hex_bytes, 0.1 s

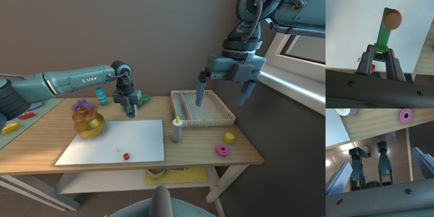R 165 174 266, 0 100 0, 100 0 1, 110. L -153 337 407, 0 100 1, 99 0 -11, 23. Base. Camera 492, 0 60 80, 100 0 0

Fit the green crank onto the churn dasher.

8008008008008008000007FD6F977C8097FF7E7FEF800800800
